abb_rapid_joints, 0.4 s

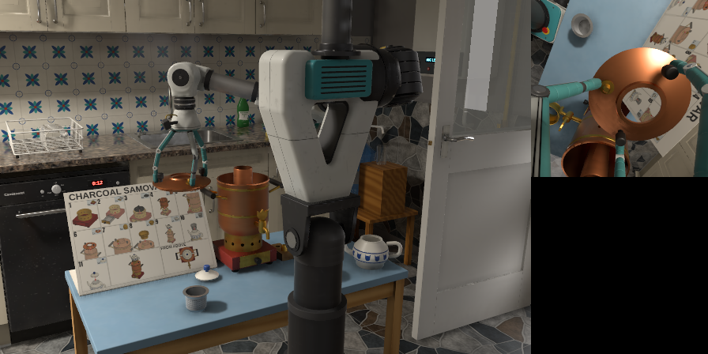R joints 74 14 -66 72 -112 103 -126, 582 24 314, 0 0 -100, 100 -5 0, 126, tips 0 -37 199, 77 43 200, -72 43 200. Torso joints 479. Base. Camera -770 621 698, 82 -52 -25, -54 -84 1
MoveAbsJ [74.2,14.5,-66.0,71.9,-111.5,103.3,-125.6], vmax, fine, tool0;
g_MoveTo 126.4;
Set_thumb [0.0,-37.1,198.9];
Set_index [76.8,43.2,199.7];
Set_middle [-72.0,42.5,199.8];
Set_torso [479.4];
Set_base [0.0,0.0,0.0];

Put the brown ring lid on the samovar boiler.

MoveAbsJ [83.0,24.0,-70.1,71.4,-102.3,103.9,-132.5], vmax, fine, tool0;
g_MoveTo 111.4;
Set_thumb [0.0,-22.5,196.2];
Set_index [53.6,31.7,204.2];
Set_middle [-50.3,31.7,203.5];
Set_base [0.0,-0.1,0.0];
